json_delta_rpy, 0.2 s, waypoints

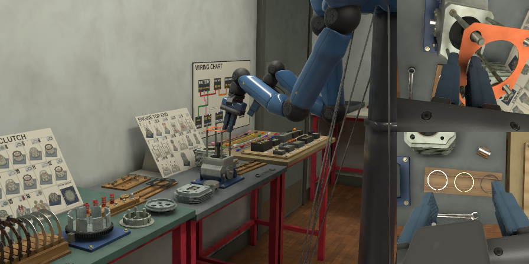R 363 -389 1065, 44 -27 -86, -26 -95 17, 70. L 466 -168 1016, 24 -11 -96, 88 -39 27, 14. Base. Camera 350 1913 1349, 11 -98 -17, -99 -11 0

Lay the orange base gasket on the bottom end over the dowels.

{"right": {"position": {"x": 0.0, "y": 0.2, "z": 0.1}}, "left": {"position": {"x": 0.2, "y": -0.2, "z": -26.7}, "rotation": {"roll": -0.1, "pitch": -0.1, "yaw": 0.0}, "grip": 0.00}}
